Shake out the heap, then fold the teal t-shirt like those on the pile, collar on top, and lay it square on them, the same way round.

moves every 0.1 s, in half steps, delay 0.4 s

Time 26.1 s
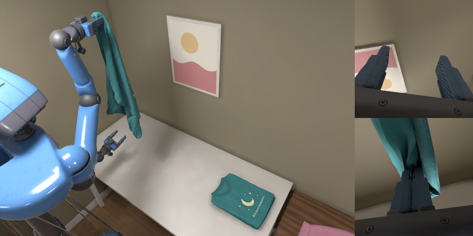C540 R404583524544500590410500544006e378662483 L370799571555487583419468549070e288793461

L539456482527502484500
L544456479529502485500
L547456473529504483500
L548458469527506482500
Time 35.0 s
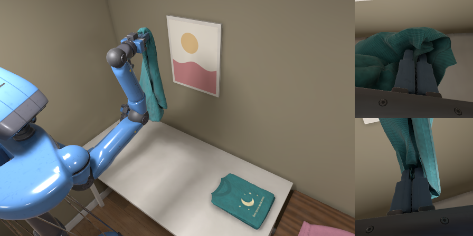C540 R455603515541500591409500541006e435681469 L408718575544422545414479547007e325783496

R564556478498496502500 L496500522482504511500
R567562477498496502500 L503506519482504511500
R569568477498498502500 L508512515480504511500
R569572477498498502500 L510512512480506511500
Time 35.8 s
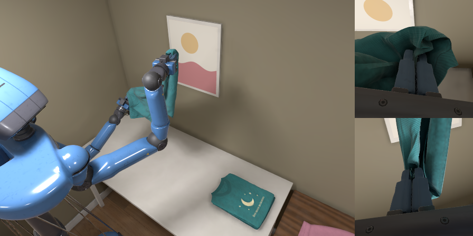C540 R485627507537503593407500537006e456703449 L407718586558445560420479557007e322783498

R548586482496498501500 L514490502484504510500
R541586484 L514484500484504510500
R535586487498498502500 L512478498487504508500
R524584490498496502500 L511470496487504506500
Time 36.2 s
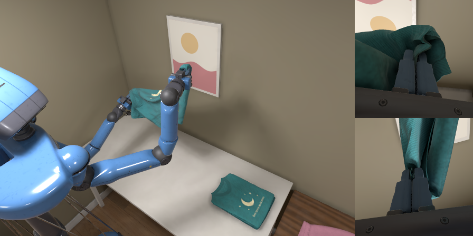C540 R499645502534505594406499534006e460717439 L410720588564460565424481563007e323783499

R513584494498496502500 L511466496487504506500
R505582497498496502500 L511460494489504506500
R498582498 L512456490489502506500
R494584497496498499500 L510452487489502506500
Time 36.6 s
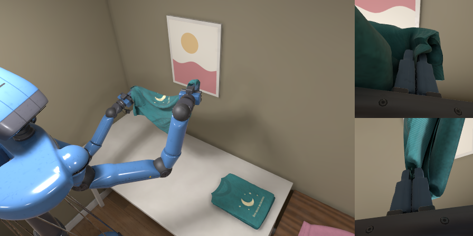C540 R508664499532508594405500533006e459732433 L413716588568472567428484567007e327780502

R490584496496496501500 L511448486489502504500
R488582496498496502500 L511446484489502504500
R485586495498496502500 L510442479491502505500
R483588495496496501500 L508438475491502505500
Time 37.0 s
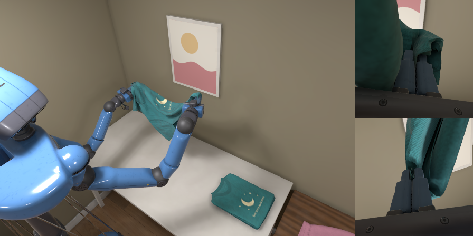C540 R509683498530509595405500530006e454745429 L416707586571481568430487570007e332775506

R478586496 L507438473491502503500
R472588495498498502500 L505436468489504502500
R468590497498496502500 L506436466489504502500
R464590498496496501500 L506434463489502502500
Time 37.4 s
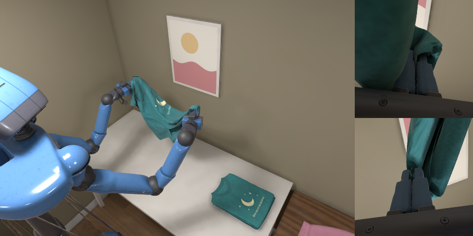C540 R506702497527512595404500528006e446758426 L418695582573489568431489572007e340768511

R458590499496496499500 L505434458491502503500
R454590498498496500500 L504436454492504501500
R451586500498496502500 L504440452490504500500
R451578502 L501446456489504502500
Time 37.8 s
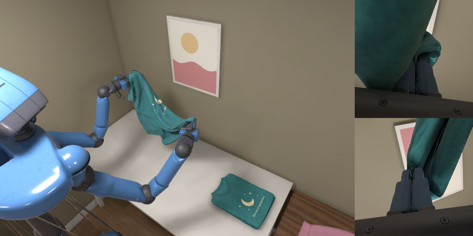C540 R501720497526514596403500526006e435771422 L420683577574495567433493574007e349758514

R461560502498498502500 L500460464
R473540502 L500474476496502501500
R486520502 L502488488
L500496498498500500500
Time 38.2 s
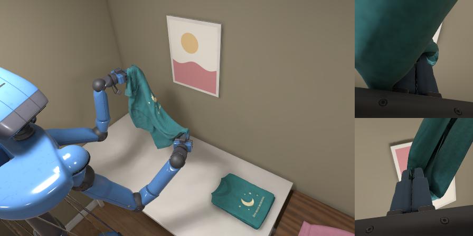C540 R490742497523516596403500524006e421782418 L421668566576501565435498576007e358746515

L500500502
hold
hold
hold
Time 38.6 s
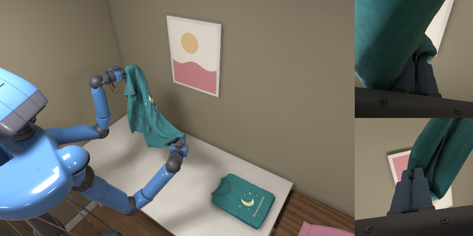C540 R485749497523517596403500523006e412786416 L421664561577504564436500577007e362739514

hold
hold
hold
hold
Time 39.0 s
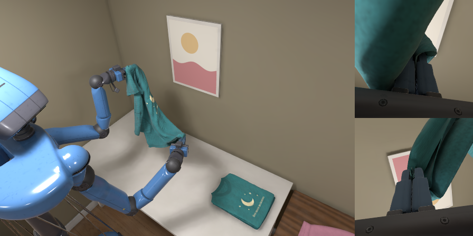C540 R485749497523517596403500523006e412786416 L421664561576504564436500577007e362739514

hold
hold
hold
hold
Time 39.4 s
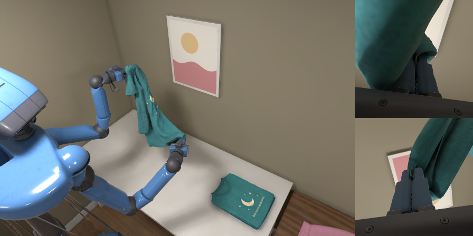C540 R485749497523517596403500523006e412786416 L421664561576504564436500577007e362739514

hold
hold
hold
hold
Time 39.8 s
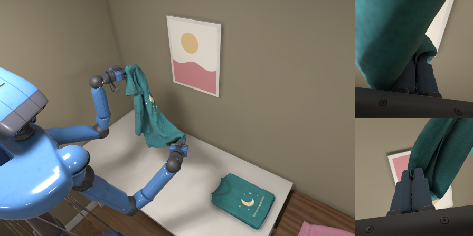C540 R485749497523517596403500523006e412786416 L421664561576504564436500577007e362739514

hold
hold
hold
hold
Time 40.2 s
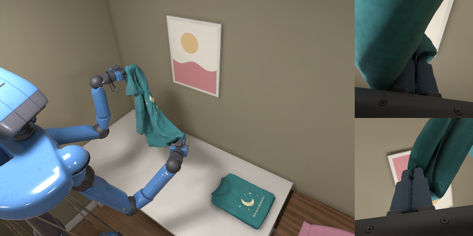C540 R485749497523517596403500523006e412786416 L421664561576504564436500577007e362739514

hold
hold
hold
hold
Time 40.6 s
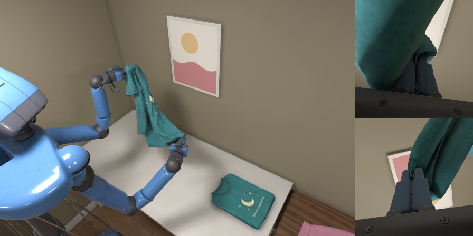C540 R485749497523517596403500523006e412786416 L421664561576504564436500577007e362739514

hold
R500498498500498500540
R500498498500500500540
R501498496500500500540
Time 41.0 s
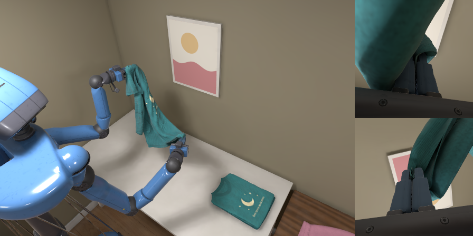C540 R485749497523517596403500523006e412786416 L421664561576504564436500577007e362739514

R501498496500500500540
R501498496500500500540
R499498494500500500540
R497498493500500500540
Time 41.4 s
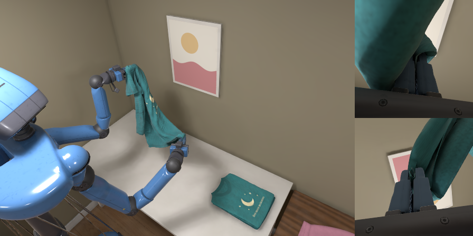C540 R485749497522517596403500523008e412786416 L421664561576504564436500577007e362739514

R495500493500500500536
R493500493500498500500
R491500492500496500500
R487502492498490500500
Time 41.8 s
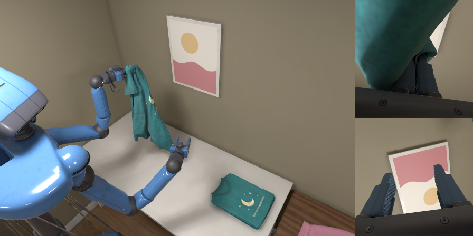C540 R486749496522518596403500523065e412786416 L421664561576504564436500577007e362739514

R481508491496486499500
R473516490494484499500
R468522487494482499500
R460526485494482499500
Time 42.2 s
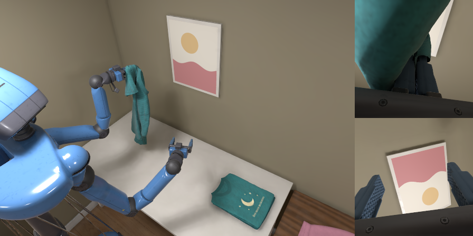C540 R484749494520518596402500520094e412786415 L421664561576504564436500577007e362739514

R452532484496482501500
R446538481496484501500
R443544478494484499500
R437548477494482499500
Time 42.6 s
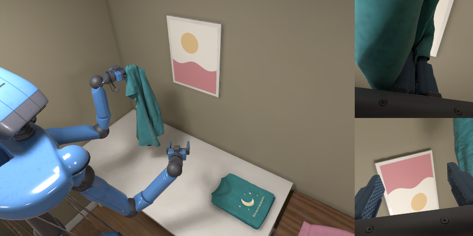C540 R478753492508522597400501508094e412787414 L421664561576504564436500577007e362739514

R433550477496482501500
R429554476496482501500
R425558475494482499500
R425558475494484499500
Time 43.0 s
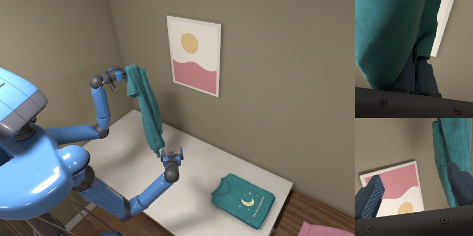C540 R466762488496526597400501496094e405789410 L421664561576504564436500577007e362739514

R431552476496486499500
R446540481498488500500
R463526488498492500500
R483514495
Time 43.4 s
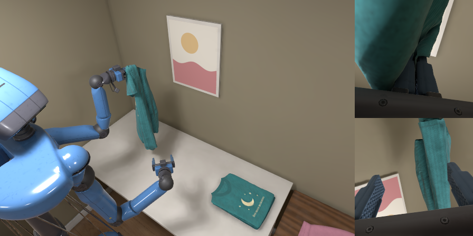C540 R452773483485529595401501484094e393792406 L421664561576504564436500577007e362739514

hold
hold
hold
hold
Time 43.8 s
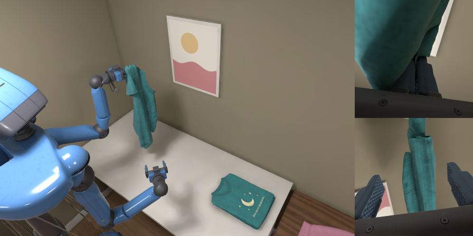C540 R440782479477531592403501476094e383794403 L421664561576504564436500577007e362739514

hold
hold
hold
hold
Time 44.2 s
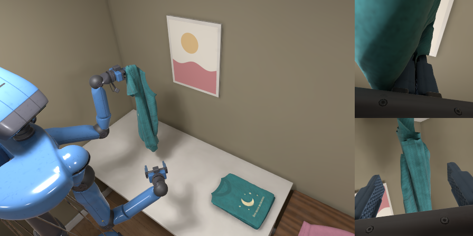C540 R440783479477531592403500475094e382794403 L421664561576504564436500577007e362739514

hold
hold
hold
hold
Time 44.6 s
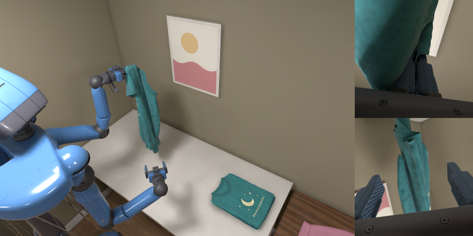C540 R440783479477531592403500475094e382794403 L421664561576504564436500577007e362739514

hold
hold
hold
hold
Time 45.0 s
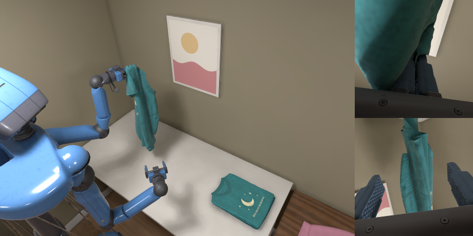C540 R440783479477531592403500475094e382794403 L421664561576504564436500577007e362739514

hold
hold
hold
hold
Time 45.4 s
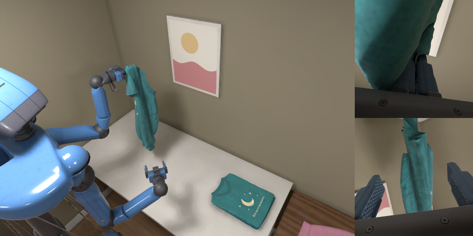C540 R440783479477531592403500475094e382794403 L421664561576504564436500577007e362739514

hold
hold
hold
hold
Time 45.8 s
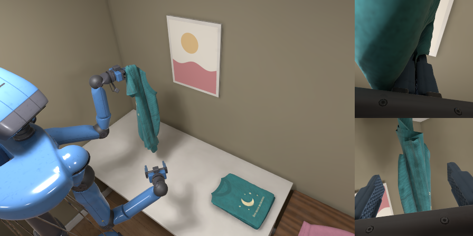C540 R440783479477531592403500475094e382794403 L421664561576504564436500577007e362739514

hold
hold
hold
hold
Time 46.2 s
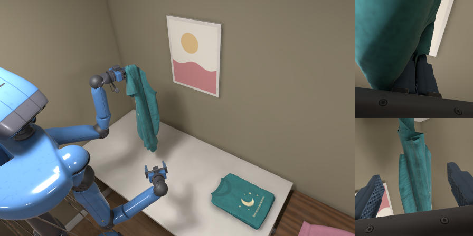C540 R440783479477531592403500475094e382794403 L421664561576504564436500577007e362739514

hold
hold
hold
hold
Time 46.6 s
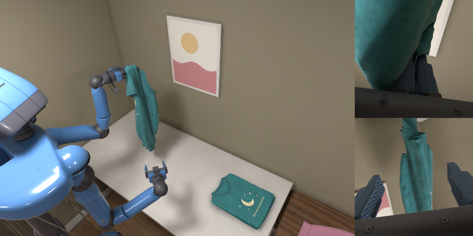C540 R440783479477531592403500475094e382794403 L421664561576504564436500577007e362739514

hold
hold
hold
hold
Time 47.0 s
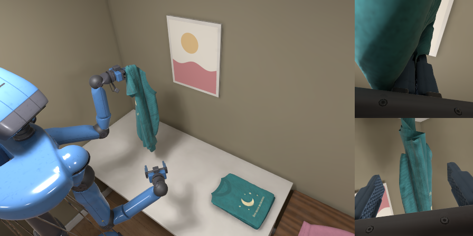C540 R440783479477531592403500475094e382794403 L421664561576504564436500577007e362739514

hold
hold
hold
hold
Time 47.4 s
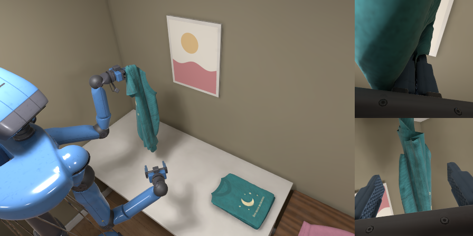C540 R440783479477531592403500475094e382794403 L421664561576504564436500577007e362739514

hold
hold
hold
L502502502498500502500
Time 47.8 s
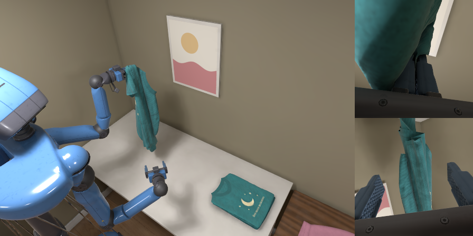C540 R440783479477531592403500475094e382794403 L421664561576504564436500577007e362739514

L505508507493500507500
L508514511488500514500
L514520516485500518500
L517524521482500521500
L516528523480502523500
L515528521480502525500
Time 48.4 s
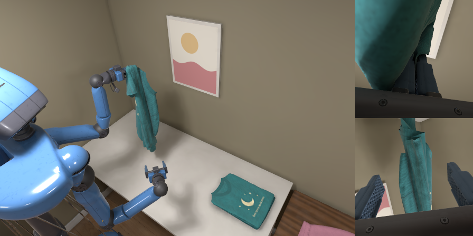C540 R440783479477531592403500475094e382794403 L422665562576508564436500576007e363738515

L515528521480500525500
L515526521480500525500
L513526520480500523500
L513526518480500523500
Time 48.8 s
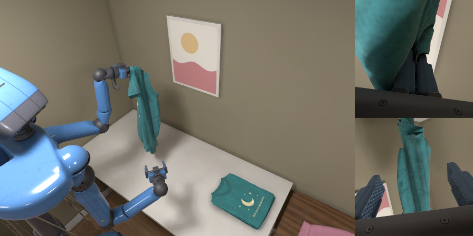C540 R440783479477531592403500476094e382794403 L425670567574528562436500577007e364731518

L513526518480500523500
L513524518478500525500
L513524518480500523500
L511522518482500521500
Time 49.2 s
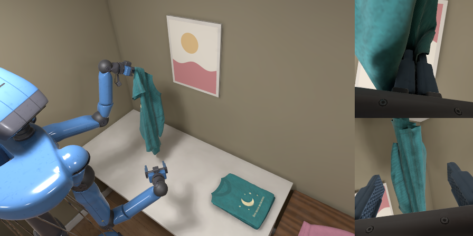C540 R440783479477531592403500476094e382794403 L429676572566550556436500577007e365721521

L510520516483500519500
L506514511488500514500
L503500507492500509500
L502456502495500505500
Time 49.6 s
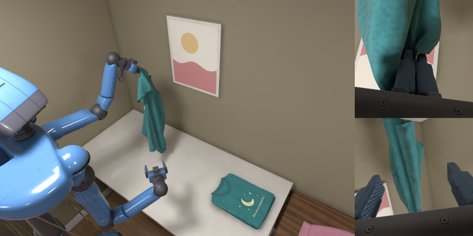C540 R440783479477531592403500476094e382794403 L431682575556568547436500577007e365709523

L500410500
L497388495
L497418495
hold
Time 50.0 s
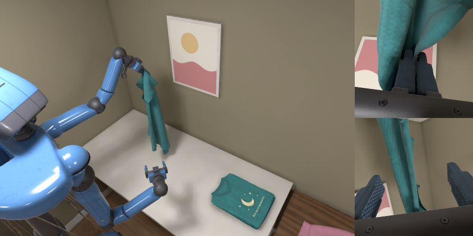C540 R440783479477531592403500476094e382794403 L434686579546580538436500577007e365699524

L500530500
L501586504
R502502502 L505618507
L503590505
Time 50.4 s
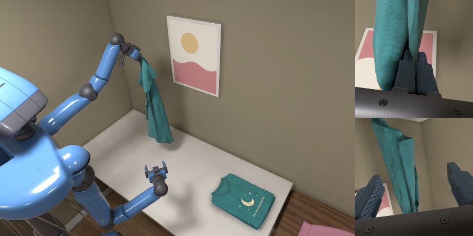C540 R440783479477531592403501475094e382794403 L434667579545581538436500577007e361674521

L498538498
L495472493
L495420491
L495390493
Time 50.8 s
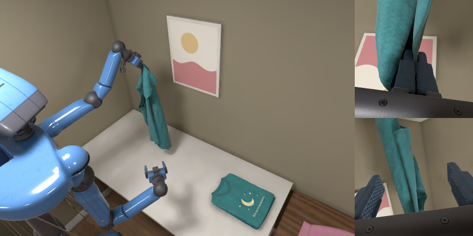C540 R440783479477531592403500476094e382794403 L434681579545581538436500577007e364693523

L496404497
L500448500
L502506502
L503566505
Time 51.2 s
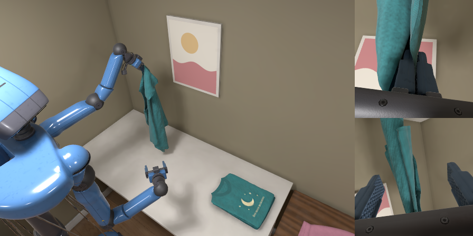C540 R440783479477531592403500475094e382794403 L434679579545581538436500577007e364690523

L503606505
L500604502
L498556500
L497512495
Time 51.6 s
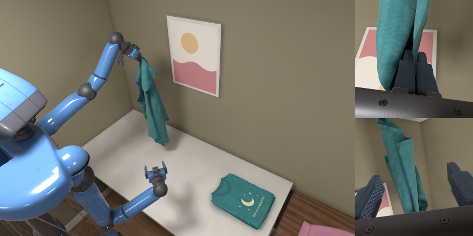C540 R439783479477531592403501475094e382794403 L433666578545581538436500577007e362676521

hold
hold
hold
hold
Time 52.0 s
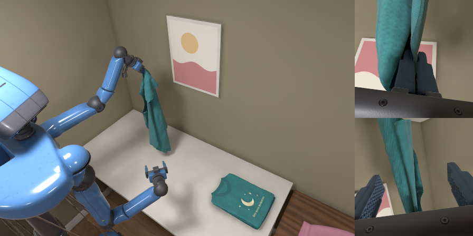C540 R440783479477531592403500475094e382794403 L434687580545581538436500577007e365698524

hold
hold
L500498500
hold
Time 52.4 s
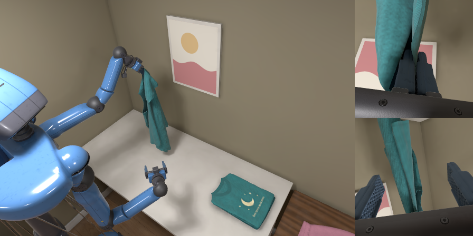C540 R439783479477531592403501475094e382794403 L433686578545581538436500577007e365698524

hold
L498498500
hold
hold
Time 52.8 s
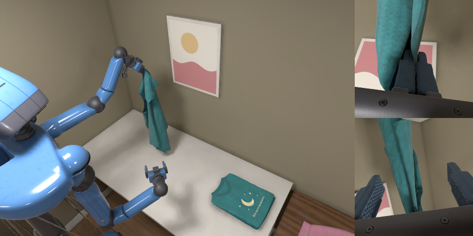C540 R440783479477531592403500475094e382794403 L434687579545581538436500577007e365698524

hold
hold
hold
hold
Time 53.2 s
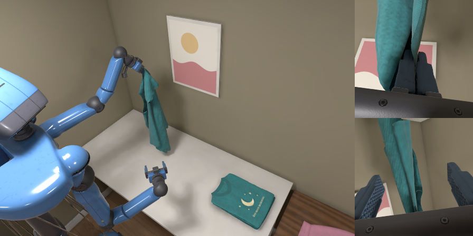C540 R440783479477531592403500475094e382794403 L434686579545581538436500577007e365698524

hold
hold
hold
hold
hold
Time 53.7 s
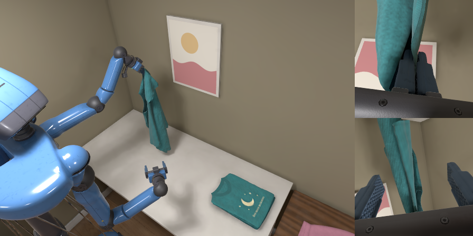C540 R440783479477531592403500475094e382794403 L434686579545581538436500577007e365698524

hold
hold
hold
hold
R498500502500500500476
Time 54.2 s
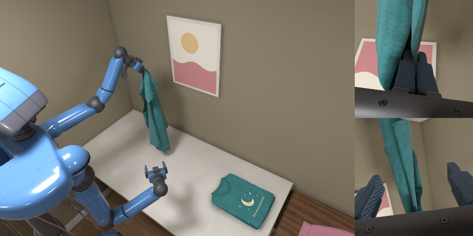C540 R440783479477531592403500475094e382794403 L434686579545581538436500577007e365698524

R492502511500504500500
R484504526502510500500
R468508545502516500500
R457512562502522500500
R450514571504528501500
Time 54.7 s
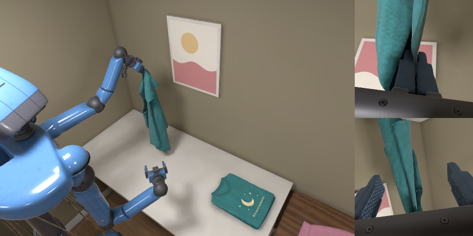C540 R439783479477531592403500476094e382794403 L434686579545581538436500577007e365698524

R447514576504530499500
R447516576504532499500
R447516574504532499500
R452514567504528499500
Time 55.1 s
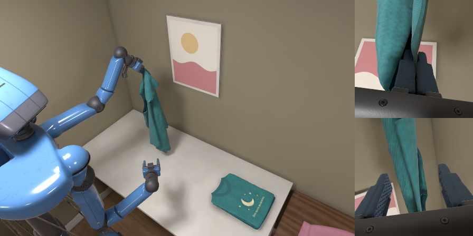C540 R432785491490530595401500489070e373794399 L434687579545581538436500577007e365698524

R458512560504524501500
R460510556504522501500
R461510552504520499500
R463508551504518499500
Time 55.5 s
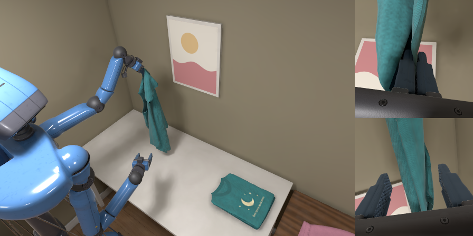C540 R421789507512527595401501513070e368792389 L434686579545581538436500577007e365698524

R463508551504520501500
R463510553504522501500
R463510553504522499500
R471508542502518498500
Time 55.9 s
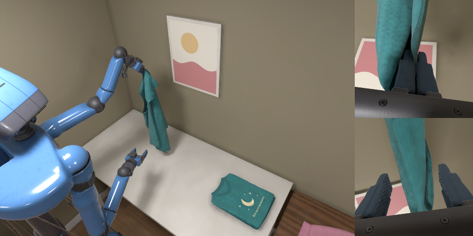C540 R412792520528524593404501528070e374793389 L434686579545581538436500577007e365698524

R479504529502512500500
R489502516502506500500
R497500504
hold
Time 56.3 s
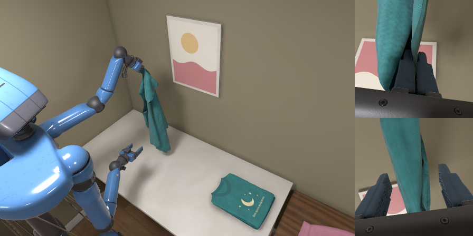C540 R404794531542522588410500543070e378794399 L434686579545581538436500577007e365698524

hold
hold
hold
hold
